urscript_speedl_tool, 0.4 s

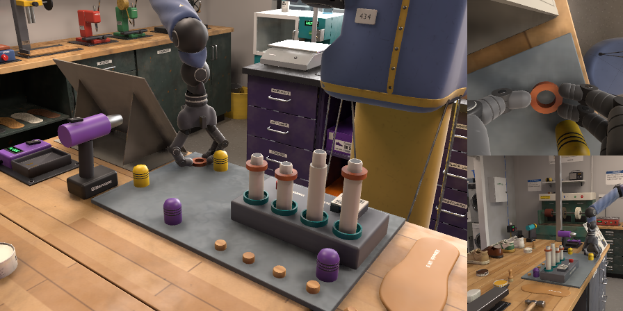R -98 534 1190, 1 100 1, 88 -1 47, 36, tips 0 -31 158, 15 27 160, -15 29 160. Base. Camera 1428, 0 39 92, 100 0 0

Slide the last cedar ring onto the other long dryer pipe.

speedl(in_tool([-0.001, -0.001, -0.017, 0.00, 0.00, 0.00]), a=5)
rq_move(223)
set_thumb([0.000, 0.032, -0.015])
set_index([0.000, -0.026, -0.012])
set_middle([0.000, -0.025, -0.010])
set_base([0.000, 0.000, 0.000])
